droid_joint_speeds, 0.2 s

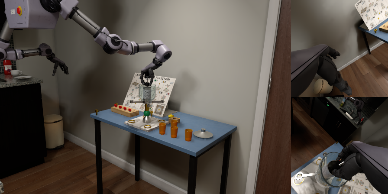R joints 37 27 52 55 -110 -113, 491 -431 275, -1 0 -100, -22 97 0, 27, tips 15 25 124, 22 67 125, 5 68 125, -11 40 66, -27 38 59. L joints -27 24 126 12 -60 16, 346 344 269, 0 0 -100, -100 0 0, 96, tips 15 12 123, 26 -105 124, 5 -106 125, -16 -106 122, -40 -102 103. Torso joints 761. Base. Camera -673 -1414 562, 74 63 -24, 65 -76 1

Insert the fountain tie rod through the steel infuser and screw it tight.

[0.00, 0.00, 0.00, -0.01, 0.03, 0.01, 0.76, 0.000, -0.013, 0.001, -0.002, -0.022, 0.000, 0.000, -0.017, 0.000, 0.000, 0.000, 0.000, 0.000, 0.000, 0.000, 0.00, 0.00, 0.00, 0.00, 0.00, 0.00, 0.00, 0.000, 0.000, 0.000, 0.000, 0.000, 0.000, 0.000, 0.000, 0.000, 0.000, 0.000, 0.000, 0.000, 0.000, 0.000, 0.000, 0.000, 0.000, 0.00]
